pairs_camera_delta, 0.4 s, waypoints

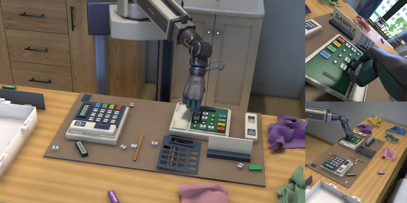R 170 31 1724, 1 77 64, -23 62 -75, 9, tips 15 27 122, 15 66 123, 6 37 87, -8 31 78, -18 32 70. Base. Camera 1025, 3 -84 -54

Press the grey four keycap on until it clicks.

position x=+0 y=+0 z=+2 rotation rx=+1.0 ry=+0.0 rz=+0.1 grip=+2 thumb thumb_x=+0 thumb_y=+1 thumb_z=+0 index index_x=-1 index_y=+6 index_z=+0 middle middle_x=+0 middle_y=-1 middle_z=+0 ring ring_x=+0 ring_y=+0 ring_z=+0 little little_x=+0 little_y=+0 little_z=+0 | base forward=+0 left=+0 turn_left=+0.0
